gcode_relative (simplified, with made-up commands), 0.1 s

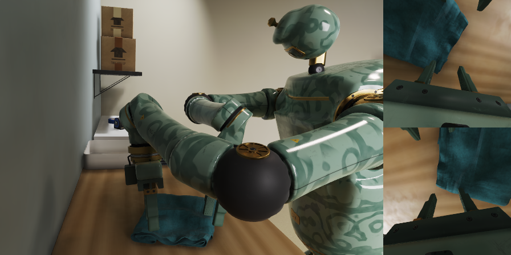R 411 152 56, 15 16 -97, 23 -97 -13, 54. L 538 178 57, -12 11 -99, -19 97 13, 54. Base. Camera 489 721 337, -4 -99 -16, -100 3 5

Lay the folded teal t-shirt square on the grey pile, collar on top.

T1 G91 G1 X1.1 Y-4.4 Z12.1 A-0.1 B0.0 C0.5 S53.6
T2 G91 G1 X1.3 Y-4.6 Z12.1
